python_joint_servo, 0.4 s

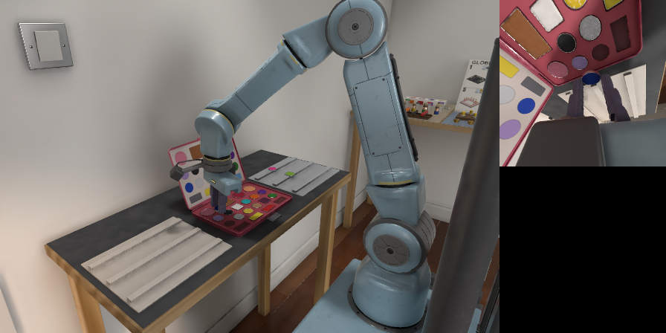R joints -2 13 19 119 -17 51 115, 441 137 57, 5 6 -100, -96 27 -4, 25. Torso joints 319. Camera -72 631 441, 59 -71 -38, -77 -63 -1
arm.servo_j([-0.043, 0.230, 0.331, 2.084, -0.292, 0.898, 2.010])
arm.gripper.move(0.025)
torso.move(0.319)

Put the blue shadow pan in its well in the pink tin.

arm.servo_j([0.077, 0.189, 0.364, 2.199, -0.021, 0.763, 1.856])
arm.gripper.move(0.023)
